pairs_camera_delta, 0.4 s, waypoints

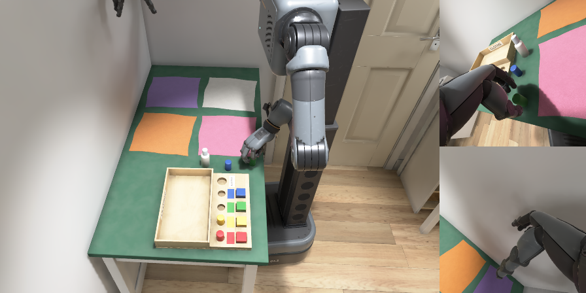R -288 -467 1178, 0 69 72, -100 7 -7, 96, tips 17 -13 122, 29 106 123, 6 107 125, -18 107 121. L 131 34 1348, 1 70 72, 86 -37 35, 43, tips 16 -17 123, 26 -76 125, 6 -76 125, -13 -40 66. Base. Camera 1051, 0 -69 -72

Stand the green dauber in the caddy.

R: position x=+0 y=+0 z=+0 | L: position x=+0 y=+7 z=+9 rotation rx=+0.2 ry=-0.2 rz=-0.2 grip=+1 thumb thumb_x=+0 thumb_y=+0 thumb_z=+0 index index_x=+0 index_y=+0 index_z=+0 middle middle_x=+0 middle_y=+0 middle_z=+0 ring ring_x=+0 ring_y=+0 ring_z=+0 | base forward=+1 left=+0 turn_left=+0.0
